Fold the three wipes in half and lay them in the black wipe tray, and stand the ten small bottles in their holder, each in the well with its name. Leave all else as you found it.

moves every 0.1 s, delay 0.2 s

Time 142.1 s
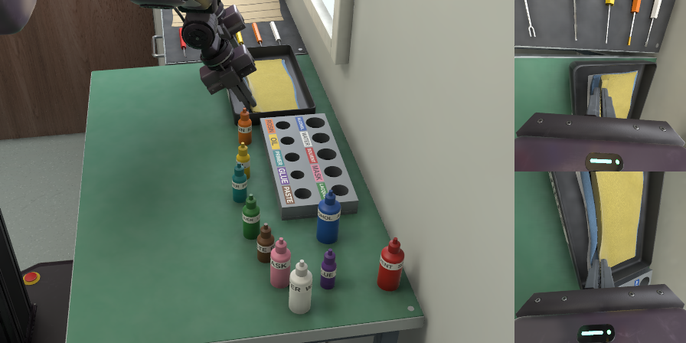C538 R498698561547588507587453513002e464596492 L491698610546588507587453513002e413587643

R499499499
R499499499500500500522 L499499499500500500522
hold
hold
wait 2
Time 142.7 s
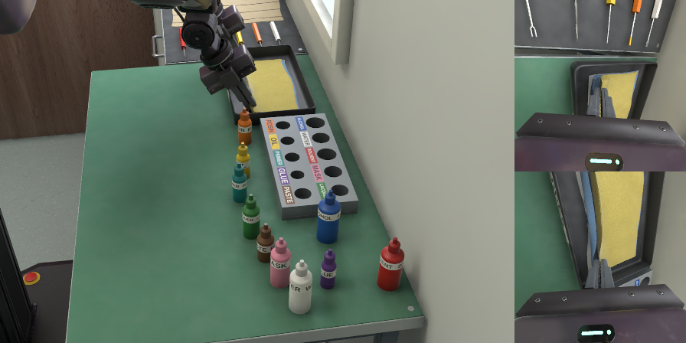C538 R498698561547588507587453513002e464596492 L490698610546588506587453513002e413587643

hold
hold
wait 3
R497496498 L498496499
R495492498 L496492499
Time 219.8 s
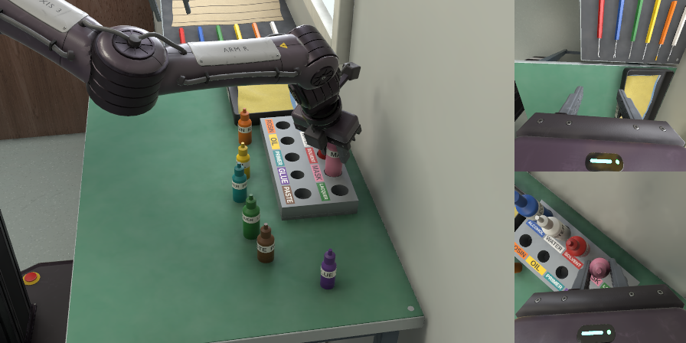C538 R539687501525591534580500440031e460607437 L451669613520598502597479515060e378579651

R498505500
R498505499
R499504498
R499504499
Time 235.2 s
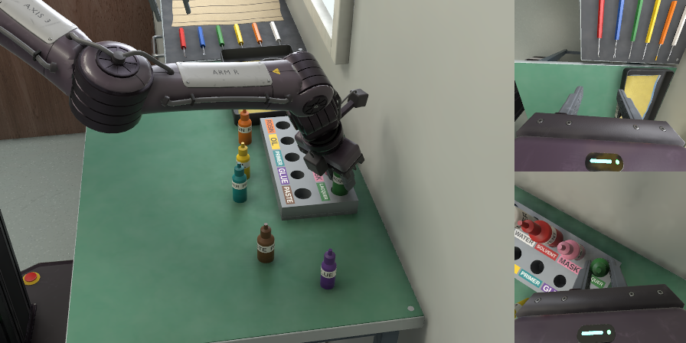C538 R541692487531590530569500428029e456609431 L451669613520598502597479515060e378579651

R498504499
R498503499
R499499499
hold
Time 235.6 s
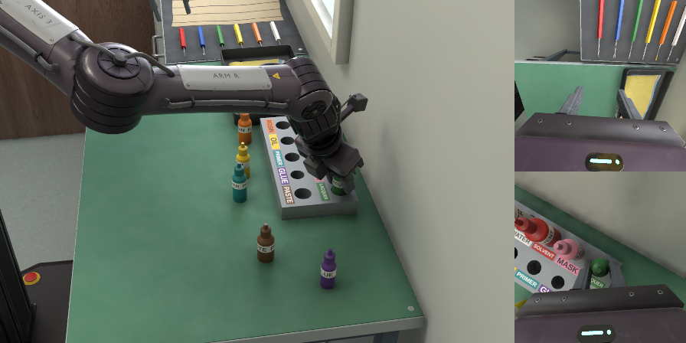C538 R541693487531590530569500428029e456609431 L451669613520598502597479515060e378579651

hold
hold
hold
hold
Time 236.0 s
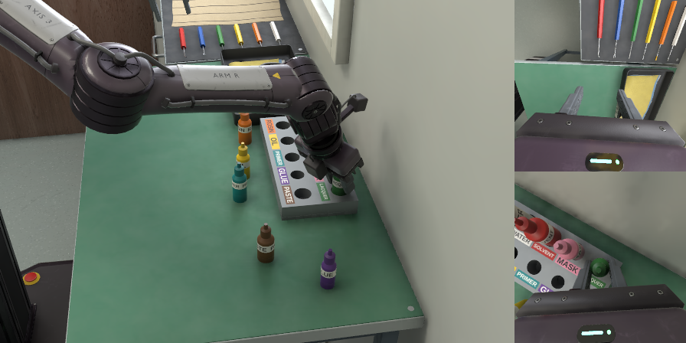C538 R541693487531590530569500428029e456609432 L451669613520598502597479515060e378579651

R498499500500500500510
R498499500500500500509
hold
R499499499
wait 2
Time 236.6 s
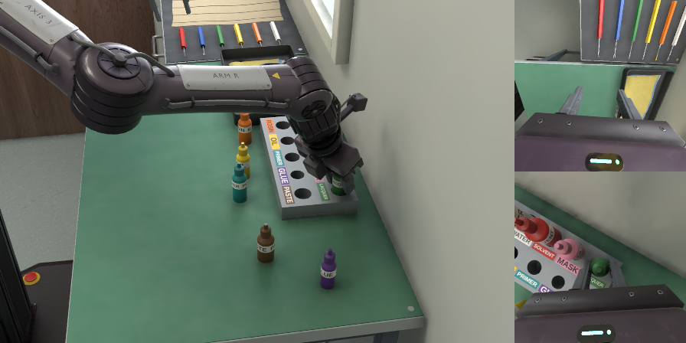C538 R541693487531590530569500428037e456609431 L451669613520598502597479515060e378579651

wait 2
R498496499
R497492498
R496489497
R496487497
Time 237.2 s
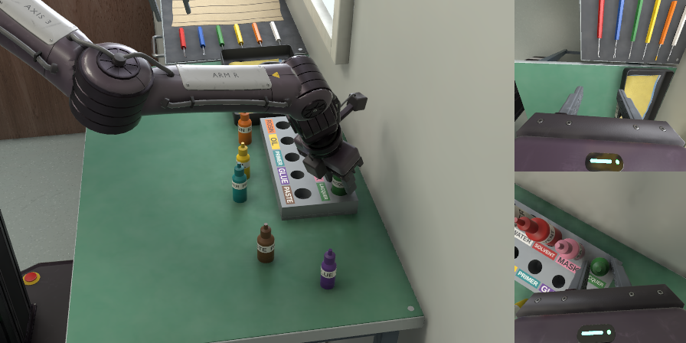C538 R540693487531590530569500428038e456609431 L451669613520598502597479515060e378579651

R496485496
R495484496
R494484496
R495485495
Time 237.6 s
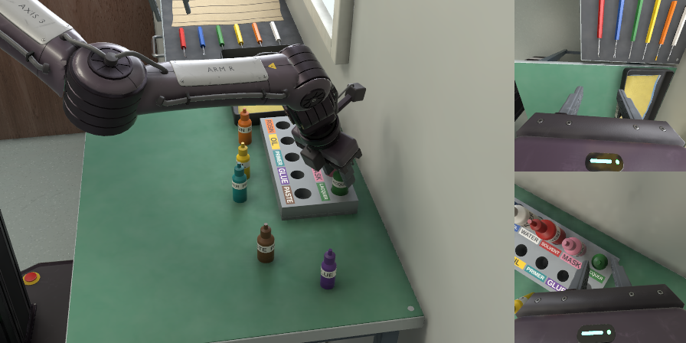C538 R539687485531590530569500428038e455607428 L451669613520598502597479515060e378579651

R497490497
hold
hold
hold
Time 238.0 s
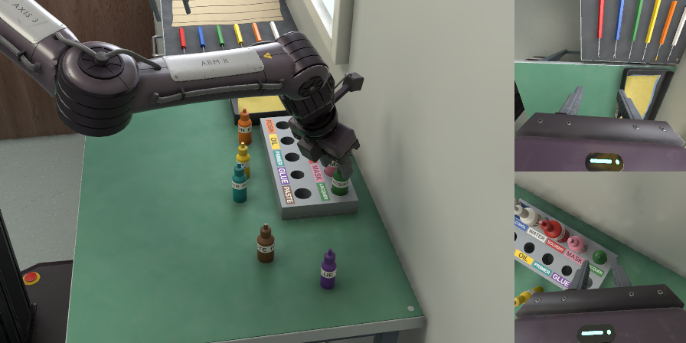C538 R538682484531590530569500428038e454605424 L451669613520598502597479515060e378579651

R496496491500504500504
R492493482500508500500
R490493476500509500500
R491493474500510500500
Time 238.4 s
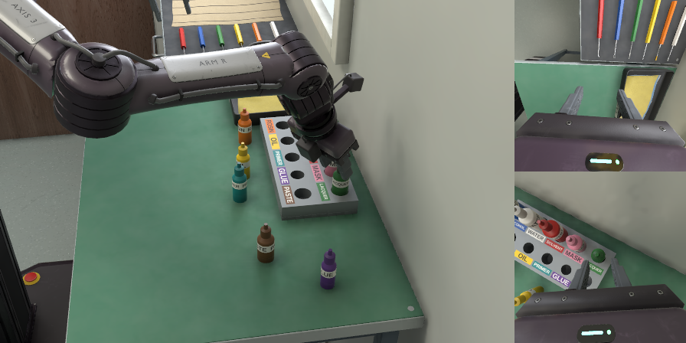C538 R537681482532590528566500425038e453605423 L451670613520598502597479515060e378579651

R492493471500512500500
R493495469500513500500
R494497467500513500500
R495498466500513500500
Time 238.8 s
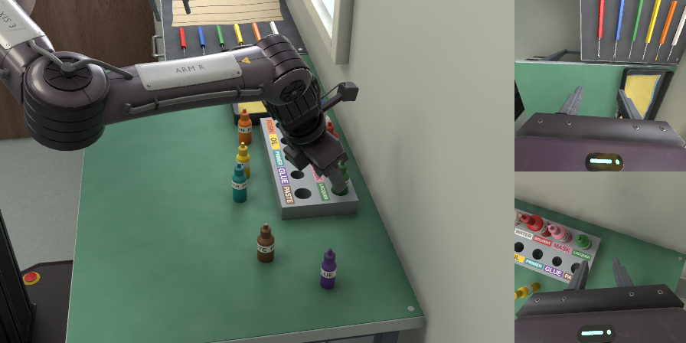C538 R533678468537590521550500413042e445603413 L451669613521598502597479515060e378579651

R496498466500513500500
R497499467500513500500e493492491
R498499470500511500500e494493493
R498498473500509500500
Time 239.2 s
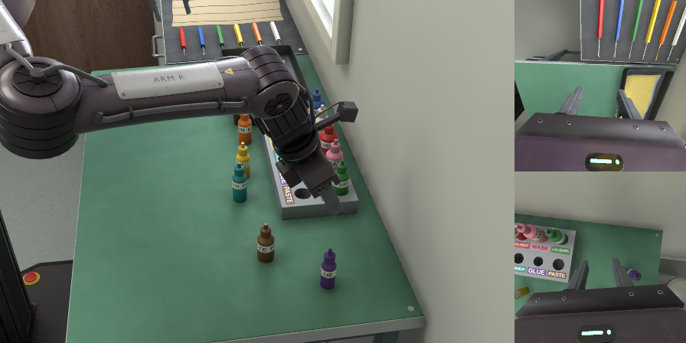C538 R532678455540590514534500406042e441602409 L451669613520598502597479515060e378579651

R496500475500508500500
R496501478500507500500
R496504481500505500500
R497507485500503500500
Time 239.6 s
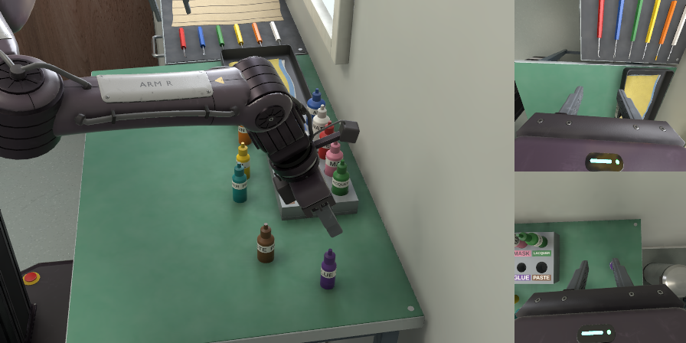C538 R532678443542590509521500402042e437599405 L451669613520598502597479515060e378579651

R497507488500503500500
R497506491
R497505493499501500500
R498503495
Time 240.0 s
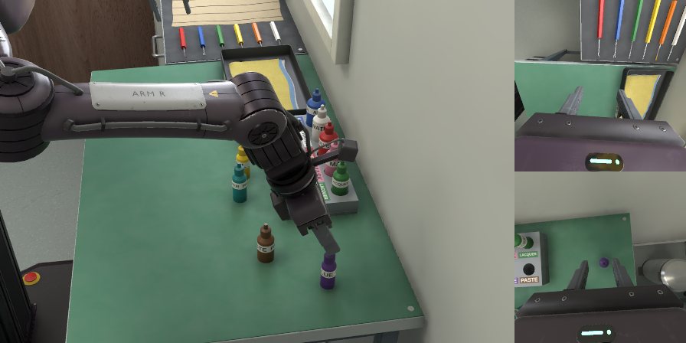C538 R531681436542591507515500401042e434599403 L451669613520598502597479515060e378579651

R499501498500501500500
hold
hold
hold
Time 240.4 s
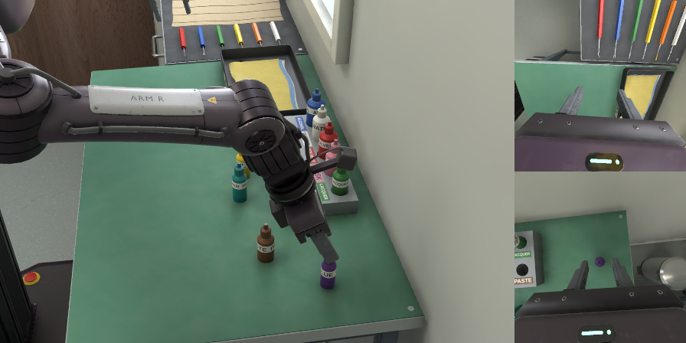C538 R530682435542591506514500401042e434599403 L451669613520598502597479515060e378579651

hold
R499503500
R500508500
R500511500
R500512500
R500513500
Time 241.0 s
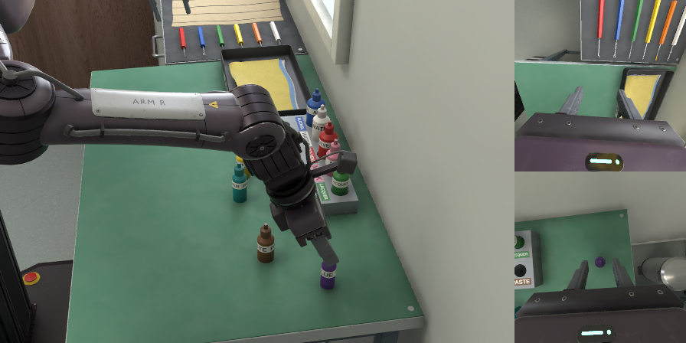C538 R531685435542591506514500401042e435601404 L451669613520598502597479515060e378579651

R500514500
R500512500
R500511500
R500509500
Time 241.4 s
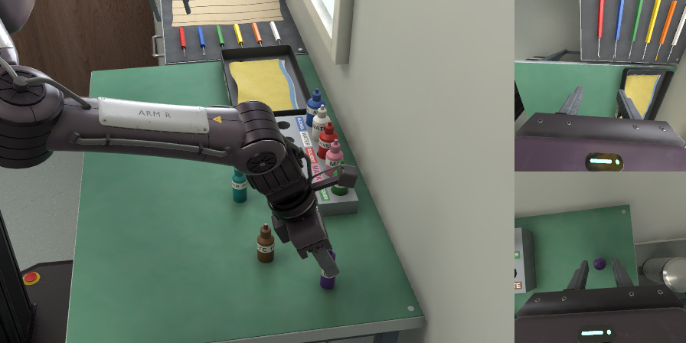C538 R531691435542591506514500401042e436603405 L451669613520598502597479515060e378579651

R500507501
R500505500
R499504500
hold
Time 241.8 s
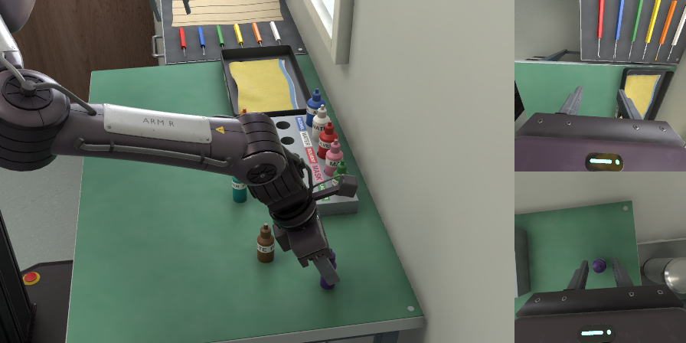C538 R532695435542591506514500401042e436605407 L451669613520598502597479515060e378579651

hold
hold
R500499500500500500496
hold
hold
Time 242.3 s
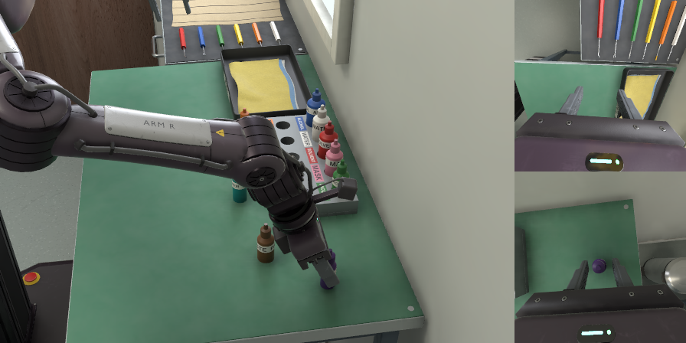C538 R532696435542591506514500401042e436605407 L451669613520598502597479515060e378579651

hold
R498499500500500500496
hold
R499499500500500500496
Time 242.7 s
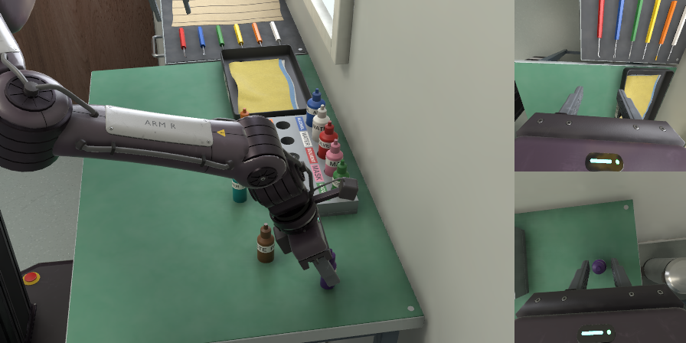C538 R532696435541591506514500401036e437605407 L451669613520598502597479515060e378579651

hold
R499499500500500499496
R499499500
R499499500500500500496
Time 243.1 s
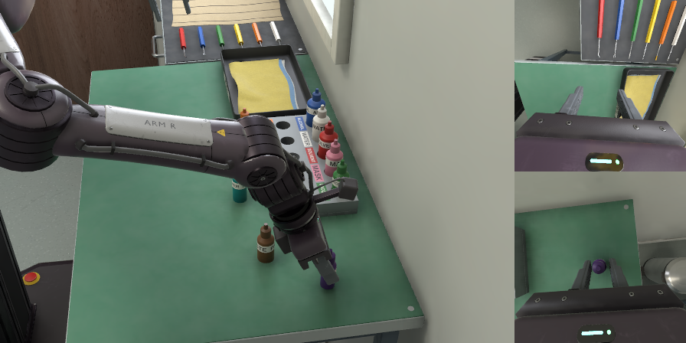C538 R532696435542591506514500401028e437605407 L451669613520598502597479515060e378579651

hold
R499499500500500500496
hold
R499499500500500500496
hold
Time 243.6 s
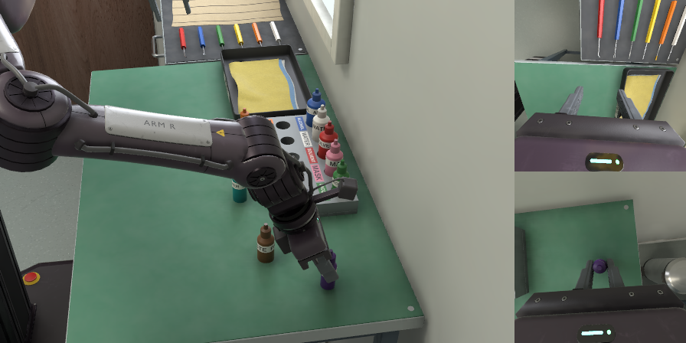C538 R532696435542591506514500401023e437605407 L451669613520598502597479515060e378579651

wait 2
R499494500
R499490500
R499486500
R499485500
R499483500
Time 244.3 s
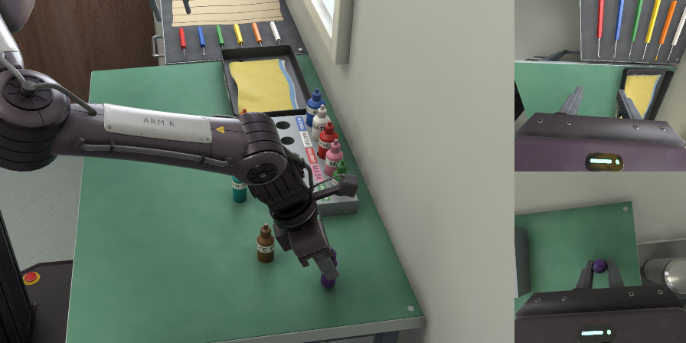C538 R532694435542591506514500401023e436605407 L451669613520598502597479515060e378579651

R498483503
R497484509
R496487516
R495490521
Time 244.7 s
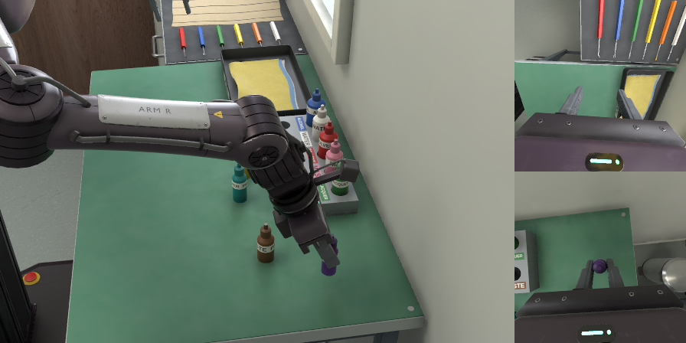C538 R532687436542591506514500401023e436602405 L451669613520598502597479515060e378579651

R494493525e507499504
R494495528
R494496530
R493498532
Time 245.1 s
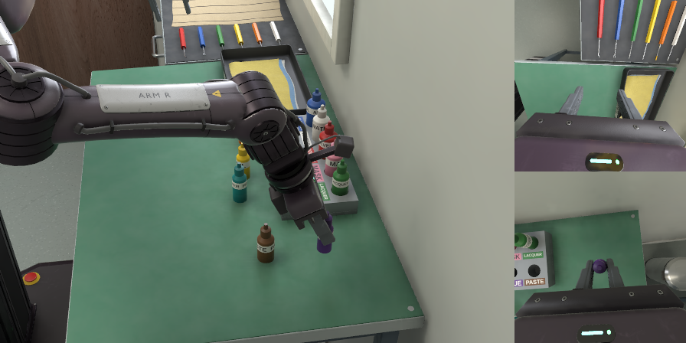C538 R530683444542591506514500401023e437601405 L451669613520598503597479515060e378579651

R493499533
R494500534
R494499535
R494499534
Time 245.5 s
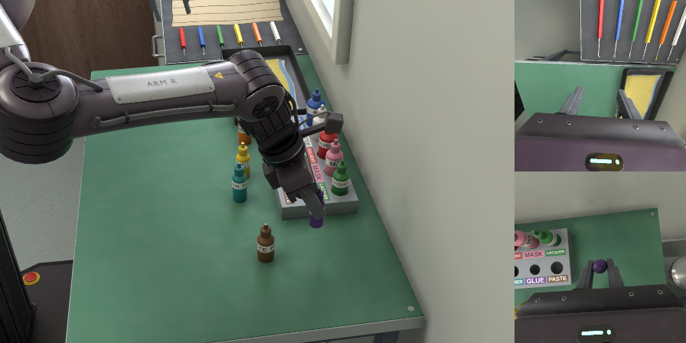C538 R527682460542591506514500401023e441605410 L451669613520598502597479515060e378579651

R494499532
R494499530
R495499528
R496499525e512504516
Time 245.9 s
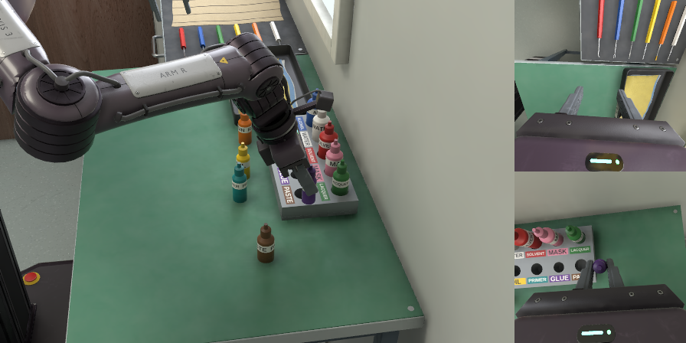C538 R525682473542591506514500401023e444608415 L451669613520598502597479515060e378579651

R496499523e512503516
R496499521e510503514
R496500519
R497501517
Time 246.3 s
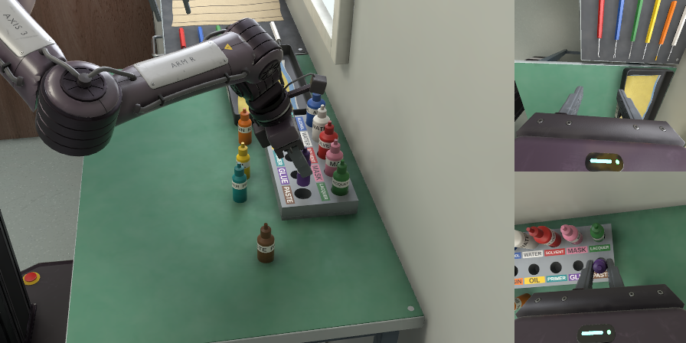C538 R523682486542591506514500401023e449610422 L451669613520598502597479515060e378579651

R496503515
R497505512
R498506509
R498506506
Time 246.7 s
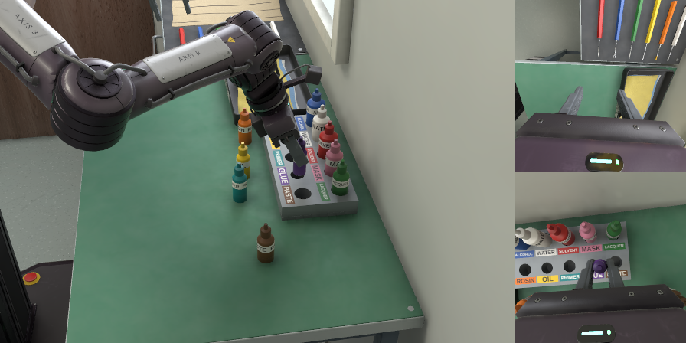C538 R522683494542591506514500401023e452612427 L451669613520598502597479515060e378579651

R498505504
R498504503
R498502502
R499501501
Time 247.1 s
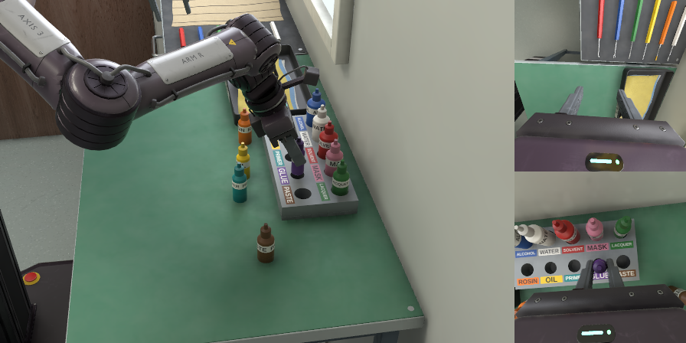C538 R521685496542591506514500401023e452613428 L451669613520598502597479515060e378579651

hold
hold
hold
hold
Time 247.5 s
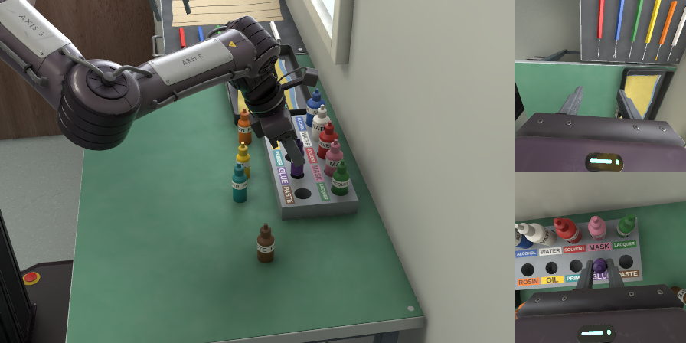C538 R521686497542591506514500401023e452614429 L451669613520598502597479515060e378579651

hold
R499499498
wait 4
R499501500
R499502501
R499502500
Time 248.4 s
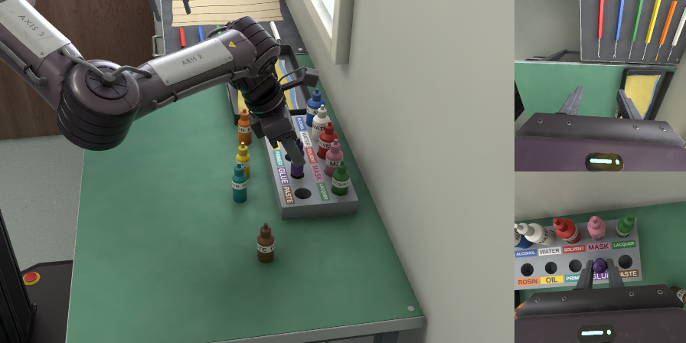C538 R521687497542591506514500401023e452614429 L451669613520598502597479515060e378579651

R499502499
R499504499
R499504499
R499504500
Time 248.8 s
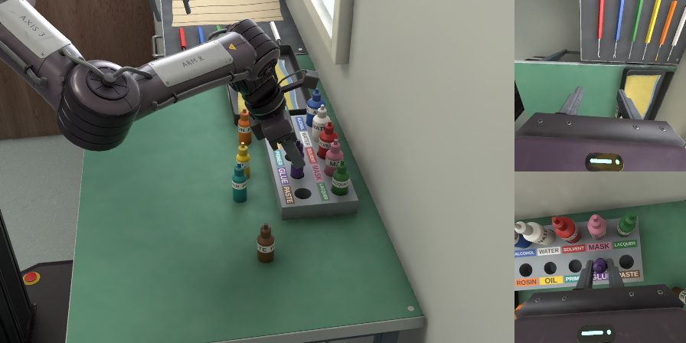C538 R521688497542591506514500401023e452615429 L451669613520598502597479515060e378579651

R499505500
R499505499
R499504499
R499504499
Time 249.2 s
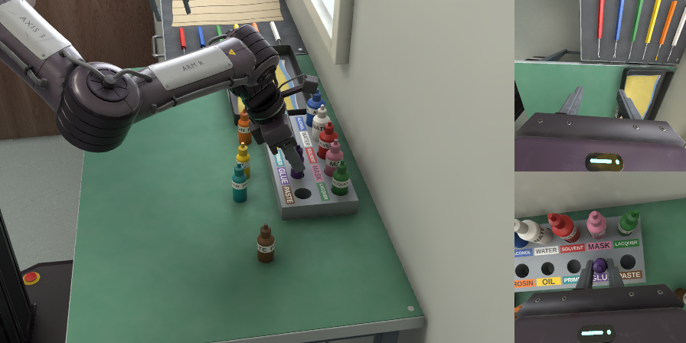C538 R521691497542591506514500401023e451615429 L451669613520598502597479515060e378579651

R499505499
R499505499
R499504500
R499504500
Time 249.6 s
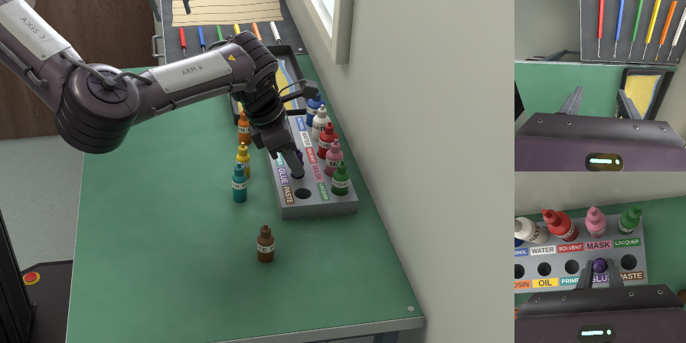C538 R521693497542591506514500401023e451616430 L451669613520598502597479515060e378579651

R499503499
R499499499
hold
hold
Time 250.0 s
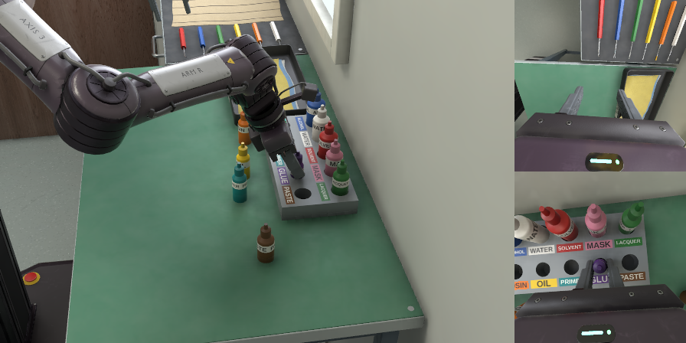C538 R521694497542591506514500401023e451616430 L451669613521598502597479515060e378579651

hold
hold
hold
R499499499500500500513
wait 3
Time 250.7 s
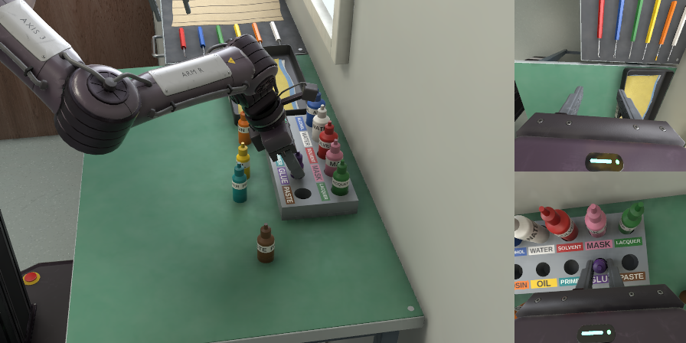C538 R521694497542591506514500401023e451616430 L451669613520598502597479515060e378579651

hold
hold
R498496499
R497492499
R496489499
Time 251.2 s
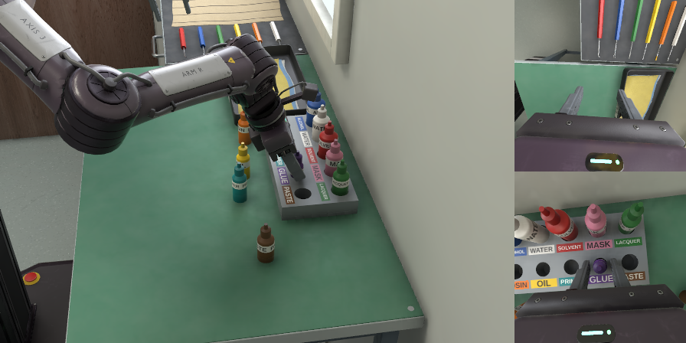C538 R521694497542591506514500401036e451616430 L451669613520598502597479515060e378579651

R495488498
R494486498
R494484499
R494484499
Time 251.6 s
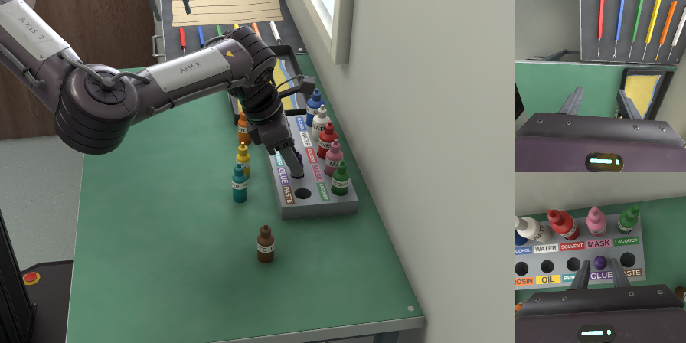C538 R520690497542591506514500401036e451615429 L451669613520598502597479515060e378579651

R495485498
R497490499
R498496499
hold
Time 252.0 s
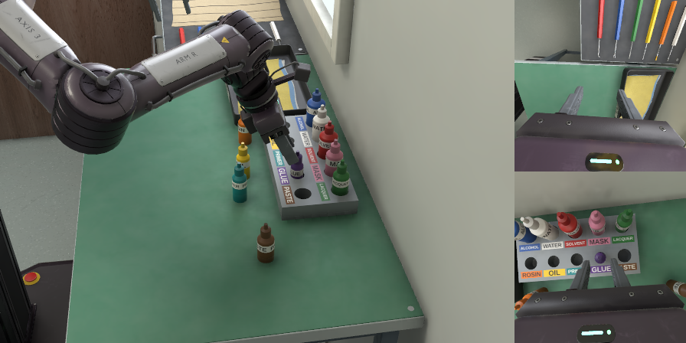C538 R518683497542591506514500401036e451614427 L451669613520598502597479515060e378579651

hold
R496495492500500500511
R493490484
R492488478
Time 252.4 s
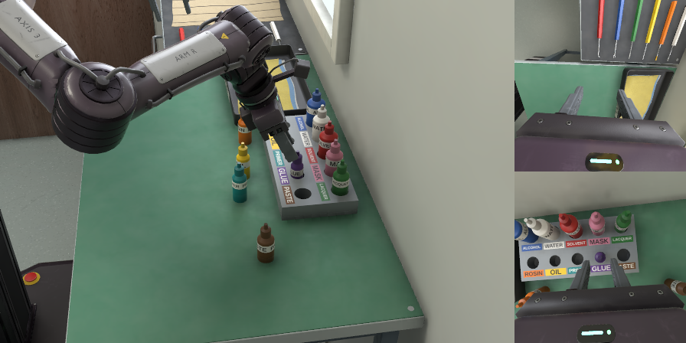C538 R517682496542591506514500401036e451614427 L451669613520598502597479515060e378579651

R491489476
R490494472
R490498469
R489499467
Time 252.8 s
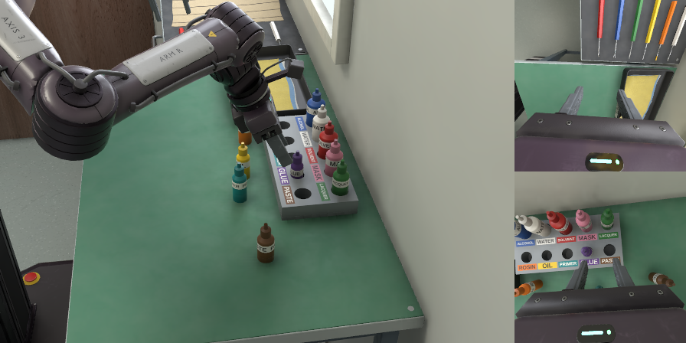C538 R514677487542591506514500401047e447611420 L451669613521598502597479515060e378579651

R488499466e480486476
R489500467e481484478
R490500469
R491500472
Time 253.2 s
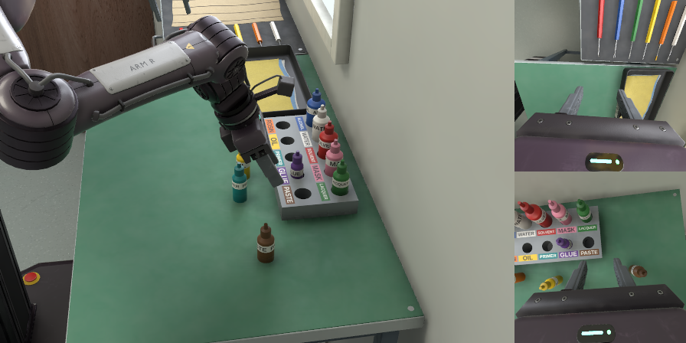C538 R509677471542591506514500401047e436604406 L451669613521598502597479515060e378579651

R493500474
R495501476
R496502478
R497504482
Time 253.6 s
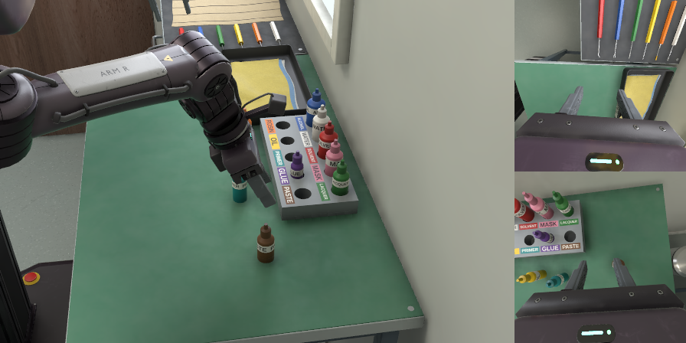C538 R506677460541591506514500401047e430600401 L451669613520598502597479515060e378579651

R497506485
R498507488
R498506491
R498505493
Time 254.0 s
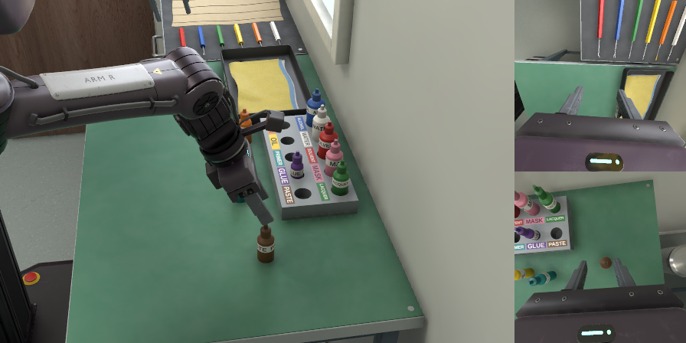C538 R506680453542591506514500401047e426596398 L451669613520598502597479515060e378579651

R499503495
R499501497
hold
R499500500
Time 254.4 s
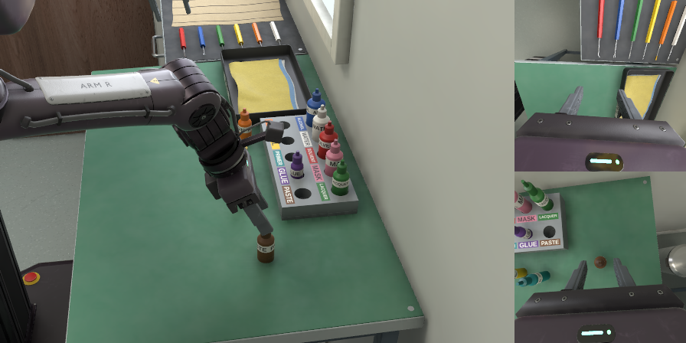C538 R506682450542591506514500401047e424596397 L451669613520598502597479515060e378579651

hold
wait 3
R498499501
hold
R499500500
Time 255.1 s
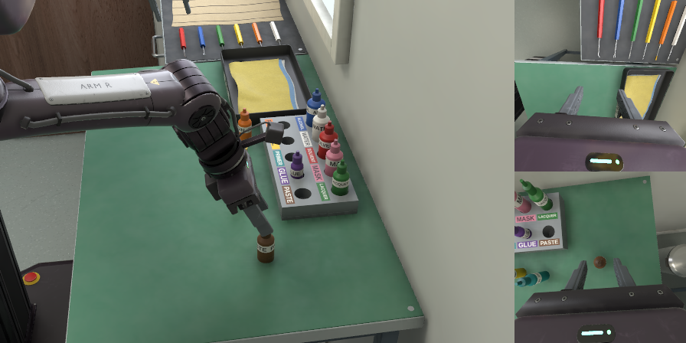C538 R506682450542591506514500401047e424596397 L451669613520598502597479515060e378579651

hold
hold
R499503500
R500508500
R500511500
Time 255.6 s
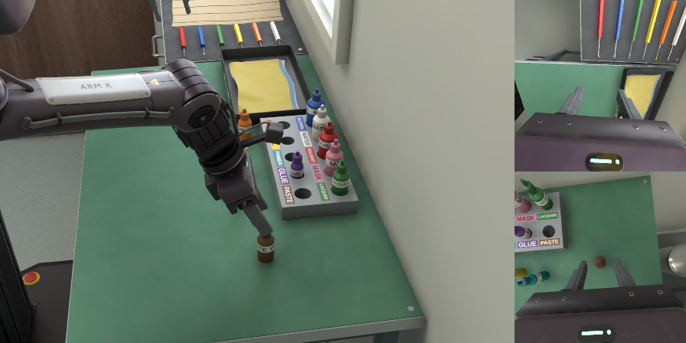C538 R506682450542591506514500401047e424596397 L451669613520598502597479515060e378579651

R501512500
R501513500
R501513500
R500513501
